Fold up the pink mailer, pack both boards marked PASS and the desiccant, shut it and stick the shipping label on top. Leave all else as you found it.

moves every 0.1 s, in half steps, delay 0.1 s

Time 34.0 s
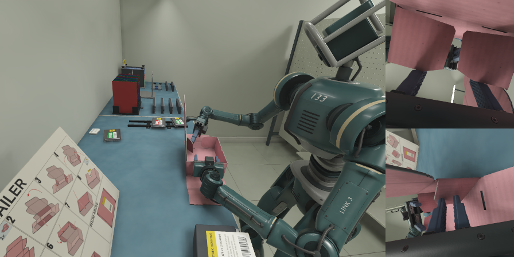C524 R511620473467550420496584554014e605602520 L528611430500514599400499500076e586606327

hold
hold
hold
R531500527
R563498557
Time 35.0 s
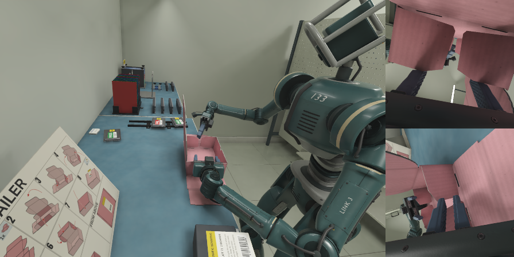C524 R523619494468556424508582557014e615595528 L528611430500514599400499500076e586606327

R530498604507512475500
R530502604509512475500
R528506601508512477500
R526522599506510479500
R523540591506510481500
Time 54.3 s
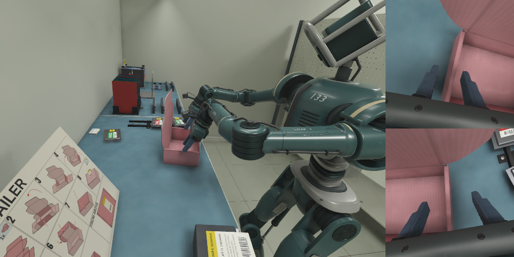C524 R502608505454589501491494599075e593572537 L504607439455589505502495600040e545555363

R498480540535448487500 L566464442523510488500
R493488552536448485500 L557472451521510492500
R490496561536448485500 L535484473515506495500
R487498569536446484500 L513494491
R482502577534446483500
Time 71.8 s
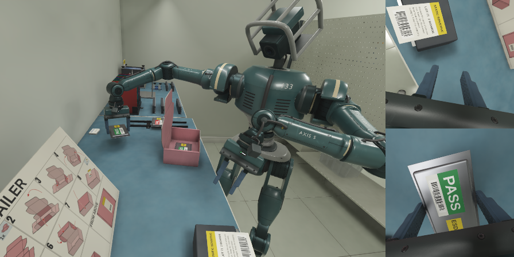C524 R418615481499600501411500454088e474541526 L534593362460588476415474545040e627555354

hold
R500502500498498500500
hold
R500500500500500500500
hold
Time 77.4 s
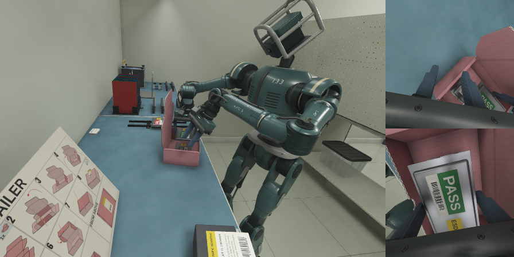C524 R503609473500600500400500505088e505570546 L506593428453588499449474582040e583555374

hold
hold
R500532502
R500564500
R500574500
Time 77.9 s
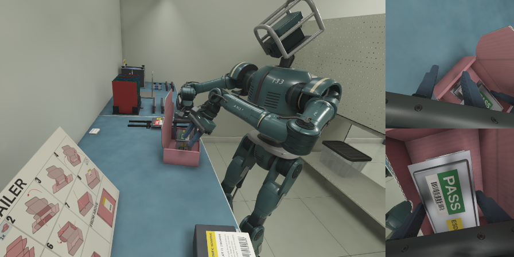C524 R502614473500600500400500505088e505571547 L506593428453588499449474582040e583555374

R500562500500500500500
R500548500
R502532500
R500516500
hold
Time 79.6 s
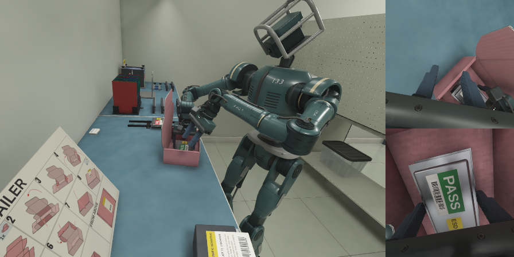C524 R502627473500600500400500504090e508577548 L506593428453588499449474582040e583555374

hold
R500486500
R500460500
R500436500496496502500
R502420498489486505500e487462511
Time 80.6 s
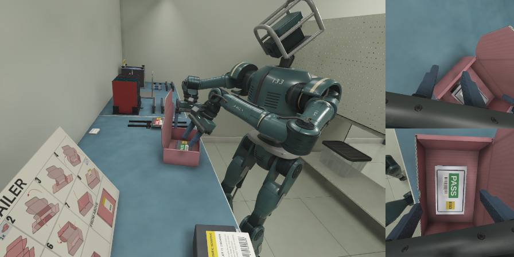C524 R504596471493598479403488478102e505566554 L506593428453588499449474582040e583555374

R499394512483470512500
R494398523485472513500
R488404535486476515500
R481412548488482515500
R470422561490488515500
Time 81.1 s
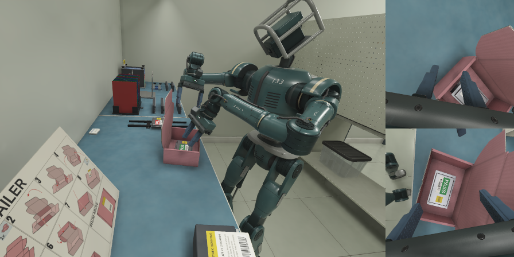C524 R503569477488592463415472457102e506556562 L506593428453588499449474582040e583555374

R461438572494494516500
R452454582496502516500
R445470587501506514500
R441486591503510514500
R438498592505512513500
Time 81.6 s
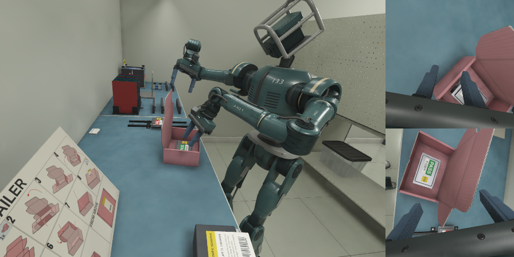C524 R492556498476588460420459456102e515549580 L506593428453588499449474582040e583555374

R437508590505512513500
R437514588505510513500
R435520586503508512500
R449518567501506508500
R475510534502502504500
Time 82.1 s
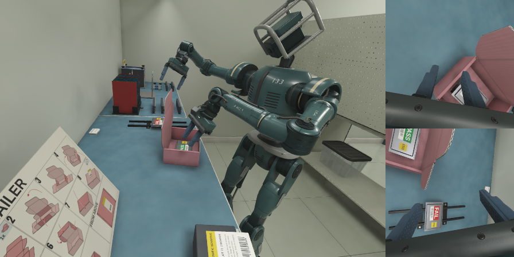C524 R475559522463586465421451462102e533542597 L506593428453588499449474582040e583555374

hold
hold
hold
hold
B500500501
B500497508
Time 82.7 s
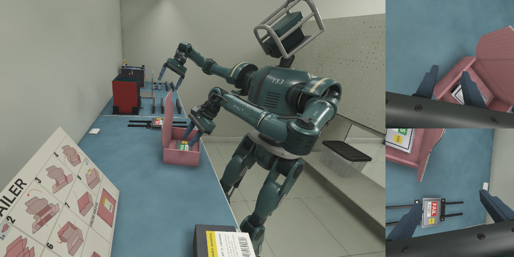C524 R474559525462586466422451462102e536541599 L506593428453588499449474582040e583555374

B500493520
B501488535
B501484549
B502480560
B502477568
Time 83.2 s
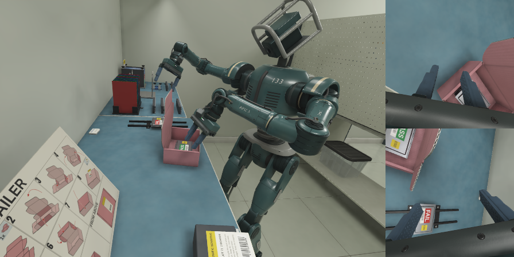C524 R469559515466586463426451455102e523541594 L510593422454588494442474577040e592555375

B502475574
B502475574
B502475574
B502477569
B502480561
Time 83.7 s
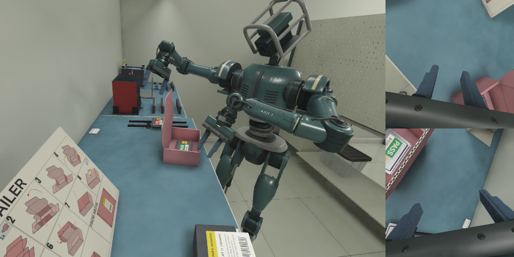C524 R459559485477586455440451437102e491541576 L523593406457588482424474559040e614555383

B502483551
B501487538
B500492523
B500497509
hold
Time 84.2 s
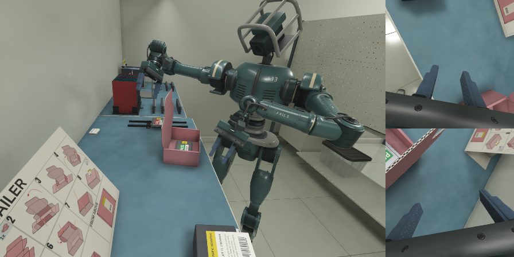C524 R457559466485586452451451428102e473541561 L534593399460588475415474545040e627555391

hold
hold
R494504503502500500483
R460522514507496507500
R425544527515492512500
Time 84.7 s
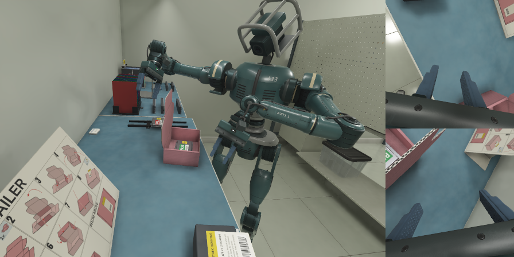C524 R457559466485586452452451427096e473541560 L534593399460588475415474545040e628555391

R408560537521488514500
R406562539521488514500
R410562539520488516500
R412562539522488516500
R410562539520486516500
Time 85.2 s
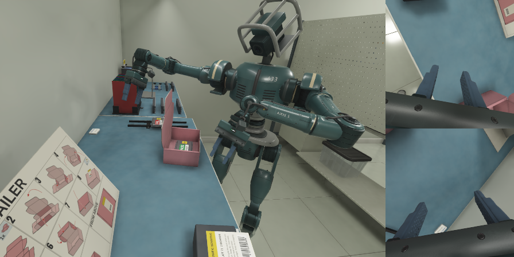C524 R434574475478591466465460415085e473540561 L534593399460588475415474545040e628555391

R408560539520486516500
R408558539518488516500
R408556539517488516500
R405554541514488518500
R405550543514488520500
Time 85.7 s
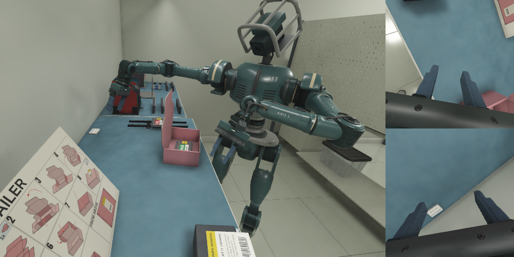C524 R413588485470593479479472406085e471545557 L534593399460588475415474545040e628555391

R405550545514486522500
R409552545514486522500
R411556545516486522500
R415562546518486522500
R430574539522484518500
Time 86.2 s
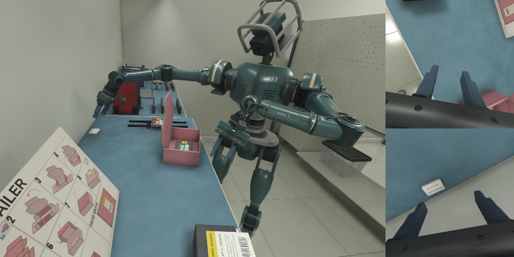C524 R386603498455589488497485401085e469551551 L534593399460588475415474545040e628555391

R445580529523484514500
R468554515513488509500
hold
R500500500500500502500
hold
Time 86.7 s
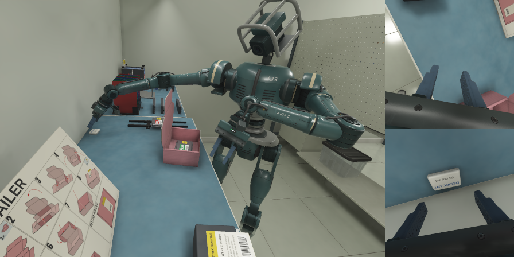C524 R374618505447585495509500400085e468559544 L534593398460588475414474545040e628555391

R500506498
R500530500500502500500
R500556504
R500562504500502500500e500518482
R500548504
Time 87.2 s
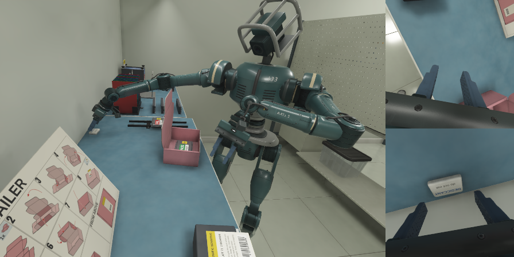C524 R374624505447585496508500400085e468561542 L534593399460588475415474545040e628555391

R500524500
hold
hold
R502504500
hold
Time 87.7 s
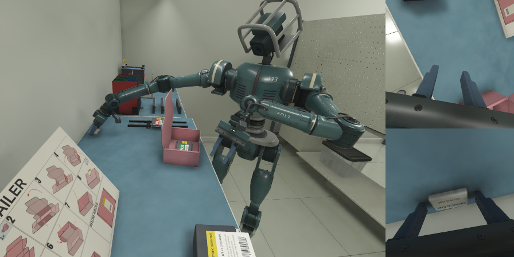C524 R374630506447585496507500400084e468563540 L534593399460588475415474545040e628555391

hold
R502504500500500498471
hold
hold
R500504498498500500500
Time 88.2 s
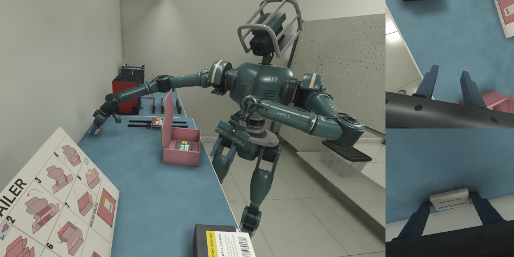C524 R374630506447585497507501400074e468563540 L534593399460588475415474545040e628555391

hold
hold
R500500496 L502496498500500502500
R499480494 L523468488501496508500
R499454488 L549436477502492516500
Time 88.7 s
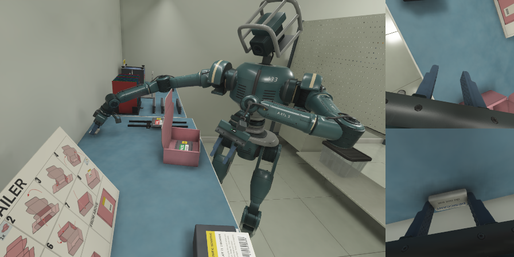C524 R374630506447585497507500400059e468563540 L534593398460588475415474545040e628555391

R508434463498498500500 L567418471500490520500
R519434432498496498500 L573418469496490522500
R527450410498492496500 L573424469492490519500
R538464401498490496500 L572430467490488517500e589472511
R546470400498488496500 L555446475493490513500e569480511
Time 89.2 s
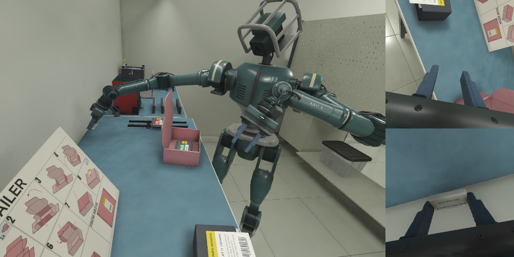C524 R376617496448585494509499400059e467559539 L549576392449581471417461539040e650551390

R550472405500488496500 L536466484495492510500e539490510
R554470407502488496500 L517486492e522500504
R557464409502488498500 Le508498501
R561462416504486498500
R558464425504488500500
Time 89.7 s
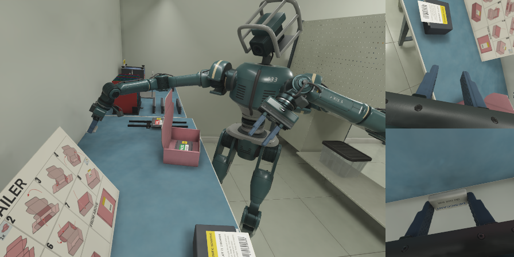C524 R389609470452587489519499402059e465560531 L559566387444574463418455536040e661548392

R539478452502492500500
hold
R502500498
hold
R500500500
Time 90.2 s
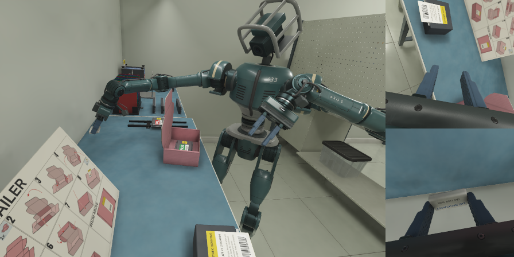C524 R399603457453587488526501404059e465560527 L559565387444574463418456536040e660548392

B500502495
B499505487
B498508477
B497511468
L500500500 B496515459
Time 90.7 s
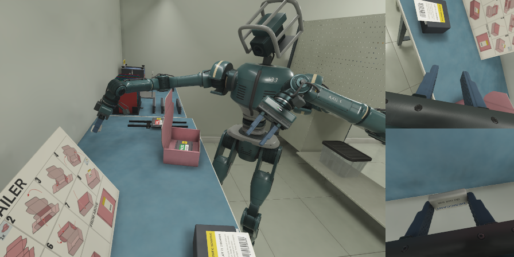C524 R399603464452587489523501403059e468560531 L557566388443574465419456539040e658548389

B496518451
B496521444
B496523438
B495525431
B495526426
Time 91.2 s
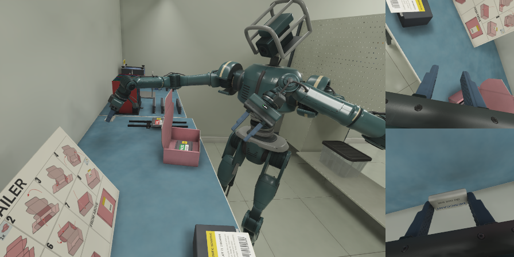C524 R403603493451587497507501400059e484560551 L546566393438574475426456551040e645548377

B495528421
B495529418
B494530418
B494530417
B494530417
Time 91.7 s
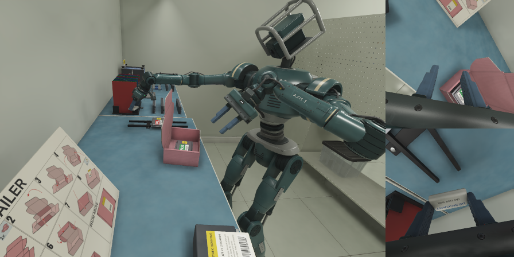C524 R423603548453587512476501403059e516560576 L529566408433574496446456571040e619548362

B495529419
B495529421
B495527425
B495525431
B495523436
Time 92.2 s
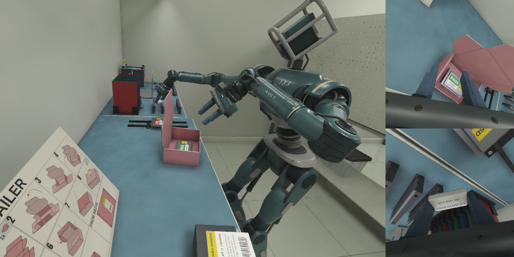C524 R454603587458587524451500413059e554560590 L518566424435574514467456583040e590548356

B496521442
B496518449
B497515458
B497512467
B498508476
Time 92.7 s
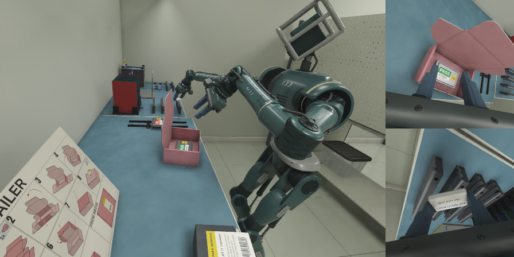C524 R485603612464587533433501426059e582560594 L513566439439574527486456588040e570548357

B499505485
hold
R500500500500500498500
hold
hold
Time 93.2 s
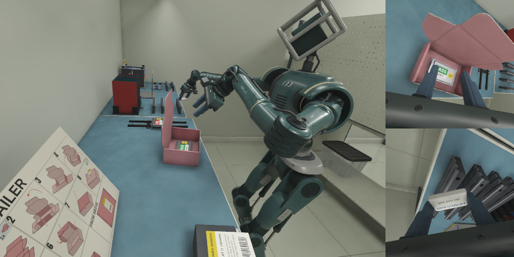C524 R495603618466587535428501430059e588560593 L512566444441574531491456589040e565548357

R499500492
R495498453500492498500
R491498409500484498500
R493500387500480498500
R500502383500480496500
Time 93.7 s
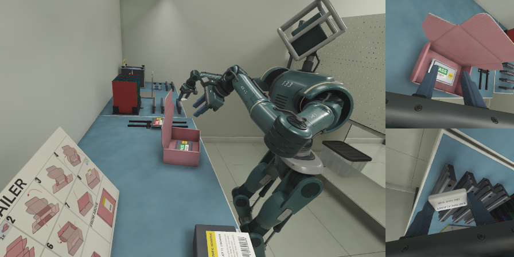C524 R494603611466588534431502427059e587560593 L512566444441574531491456589040e565548357

R503504386498480496500
R506504384498480498500
R507504386498480498500
R507504386498478498500
R508502384498478498500
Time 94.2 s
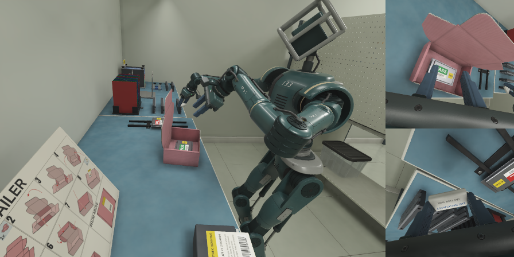C524 R494603580462588528446503416059e584563590 L512566443441574531491456589040e565548357

R508500382498480500500
R505498386498480500500
R503498386498480500500
R503496386498482502500
R506494384498482504500
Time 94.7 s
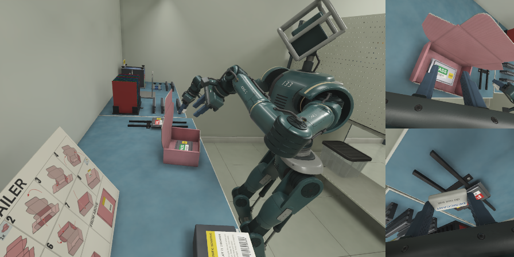C524 R495603546458589518465502407059e576567583 L512566443441574531491456589040e565548357

R506492384498480504500
R506492384498480504500
R505492386498482504500
R508492384498482504500
R509494386499482506500
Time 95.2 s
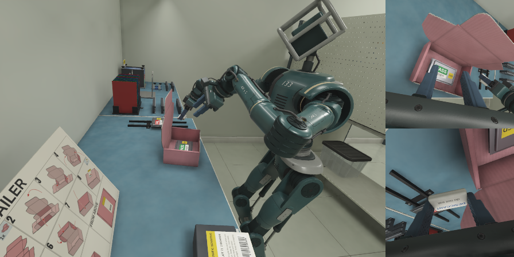C524 R496602515453588509481500402059e565571570 L512566443441574531491456589040e565548357

R509498386499482506500
R512504385499482506500
R513514387500480504500
R515534395500480504500
R511550411500480502500
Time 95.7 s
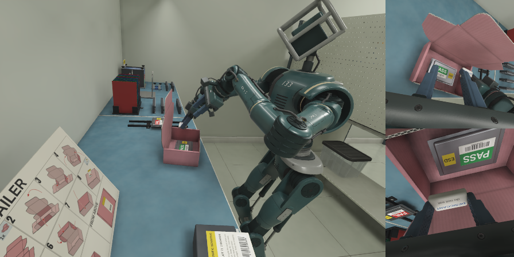C524 R498602485448585501498499400059e555573552 L512566443441574531491456589040e565548357

R507538448500488502500
R502514482
hold
hold
R500536500
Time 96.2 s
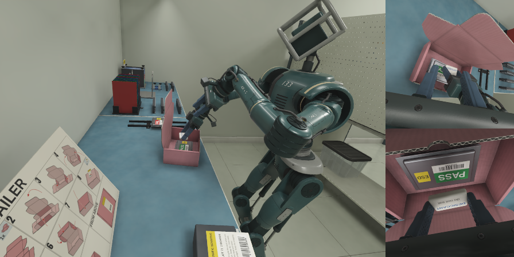C524 R500609473447585496507500400059e554576544 L512566443441574531491456589040e565548357

R500570500
R502570500
R500542500
R500520500
R500508500
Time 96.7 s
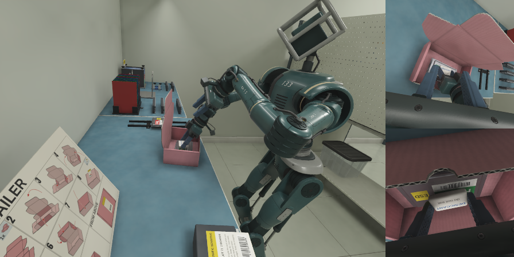C524 R500622473447585496507500400059e557581544 L512566443441574531491456589040e565548357

hold
hold
R500500500500500500514 L481508490491520493504
R500494500 L460514482481540488500
R500474500 L452516477479548488500
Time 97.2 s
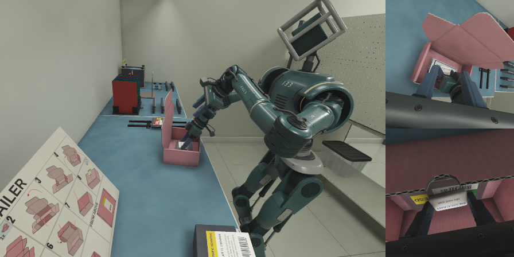C524 R500623473447585496507500400060e557581544 L512566443442575532492456590040e565548357

R500450502498502498500 L454518479481552492500
R501436512484514494500 L456518479484554494500
R499436526469528489500 L456518477486554497500
R499448552464538482500 L456518475490554501500
R501464574464544478500 L456518475493554505500
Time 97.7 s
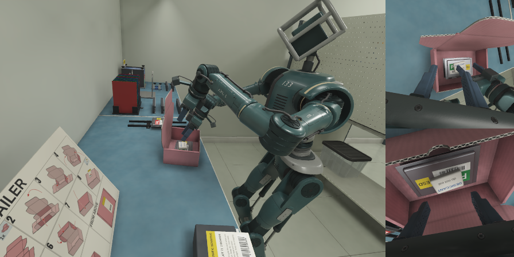C524 R500612474449586493500492400073e556578547 L499570438465585539531471590044e562548361

R503476593468546477500 L457518472495554508500
R502484603472546475500 L459520470497556510500
R504488605476544476500 L461522468501554512500
R504488603478542476500 L463522468503554514500
R502482605478544478500 L467524469504554519500
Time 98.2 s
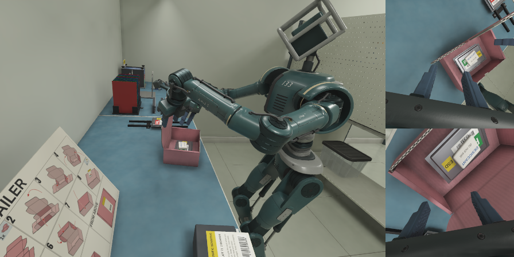C524 R501604496461591484458467415073e565579564 L488575431483586549573478565044e558551366

R498478600476546477500 L470524475506554519500
R489468591472548477500 L478524480508556521500
R478458576466546476500 L485524490512558521500
R465450553462544478500 L494526503512552519500
R453446529460540478500 L500530518510542517500
